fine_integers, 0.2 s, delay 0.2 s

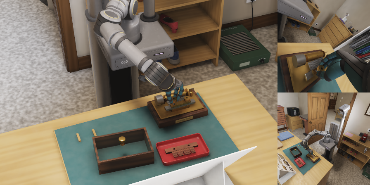R 521 38 104, 0 0 -100, -45 89 0, 14, tips 13 26 104, 20 53 105, 5 53 105. Base. Camera 1693 -472 1221, -73 23 -65, 33 94 -3
52092,3806,10403,7256,-30526,-64,1423,1298,2630,10403,2028,5305,10517,537,5320,10454,0,0,0

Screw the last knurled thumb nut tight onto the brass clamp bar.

52046,3781,10341,7265,-30556,-117,15,1289,3247,10262,1931,4899,10413,550,4976,10347,0,2,0
